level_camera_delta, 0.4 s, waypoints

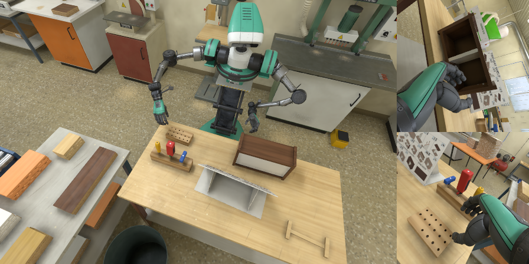R -177 1010 863, 29 95 -10, 0 -11 -99, 57, tips 15 11 124, 21 83 125, 4 83 125, -12 83 122, -28 85 110. L 390 1088 878, -68 -17 -71, -66 -27 70, 44, tips 15 -17 124, 21 -76 125, 4 -76 125, -12 -77 121, -27 -79 109. Base. Camera 1209, 2 80 60, 100 -3 0

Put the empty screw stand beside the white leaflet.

R539557507504543462500t500500500i500500500l500500500 L500500500500500500501t501500500i500499500r500500500l500500500
